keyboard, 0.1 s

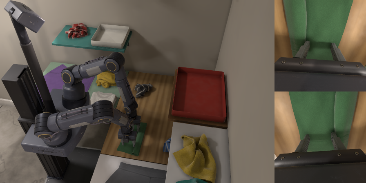R -85 1390 940, 3 100 -1, 98 -3 -22, 60. L -57 1390 1063, 3 100 -1, -98 3 22, 60. Base. Camera 2154, -1 70 72, 100 2 0

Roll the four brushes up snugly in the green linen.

R> d1 s1 z4 L> d1 s1 z4
